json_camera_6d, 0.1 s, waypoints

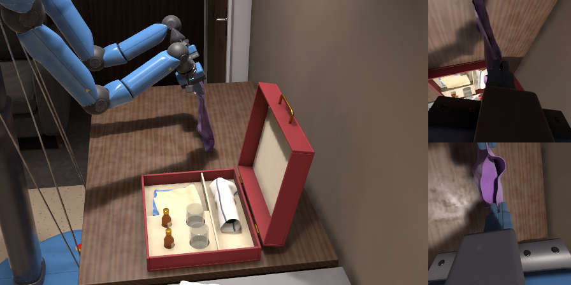R -53 -192 2017, 31 49 82, 91 -41 -10, 2. L -69 -249 2108, 42 89 16, 91 -41 -10, 2. Base. Camera 1172, 1 -85 -53
{"right": {"position": [-0.053, -0.192, 2.017], "rotation": [-0.283, -0.771, 0.570, 0.909, -0.406, -0.098], "gripper": 0.002}, "left": {"position": [-0.069, -0.249, 2.108], "rotation": [0.021, -0.190, 0.982, 0.908, -0.407, -0.098], "gripper": 0.002}, "base": [0.000, 0.000, 0.000]}

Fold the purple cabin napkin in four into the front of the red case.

{"right": {"position": [-0.075, -0.170, 2.020], "rotation": [-0.282, -0.772, 0.570, 0.911, -0.401, -0.093], "gripper": 0.000}, "left": {"position": [-0.091, -0.228, 2.111], "rotation": [0.019, -0.192, 0.981, 0.910, -0.404, -0.096], "gripper": 0.006}, "base": [0.001, 0.000, 0.000]}
